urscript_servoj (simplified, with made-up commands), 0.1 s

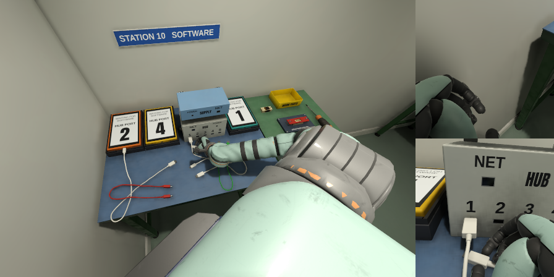R joints 5 55 -46 103 145 55 -49, 412 -327 -1, 51 39 -76, 61 -80 0, 8, tips 15 24 90, 15 52 92, 5 37 62. L joints -48 12 -21 131 8 -53 86, 173 172 7, 19 -58 -80, -69 -66 31, 14, tips 14 -21 90, 14 -58 91, 5 -37 62. Torso joints 336. Base. Head -44 51. Camera 65 -54 658, 42 -43 -80, -69 -72 3
right: servoj([0.0816, 0.9640, -0.8045, 1.7991, 2.5379, 0.9598, -0.8625])
right: rq_move(230)
right: set_thumb([0.015, 0.024, 0.090])
right: set_index([0.015, 0.052, 0.092])
right: set_middle([0.005, 0.037, 0.062])
left: servoj([-0.8396, 0.2178, -0.3695, 2.2850, 0.1453, -0.9255, 1.5055])
left: rq_move(211)
left: set_thumb([0.014, -0.021, 0.090])
left: set_index([0.014, -0.058, 0.091])
left: set_middle([0.005, -0.037, 0.062])
set_torso([0.336])
set_base([0.000, 0.000, 0.0000])
set_head([-0.7654, 0.8971])

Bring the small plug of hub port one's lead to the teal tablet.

right: servoj([0.0821, 0.9624, -0.8041, 1.7975, 2.5357, 0.9610, -0.8625])
right: rq_move(246)
right: set_thumb([0.015, 0.027, 0.090])
right: set_index([0.015, 0.047, 0.092])
left: set_thumb([0.014, -0.020, 0.090])
left: set_index([0.014, -0.059, 0.091])
left: set_middle([0.005, -0.037, 0.063])
set_base([0.000, 0.000, -0.0001])
set_head([-0.7625, 0.8972])
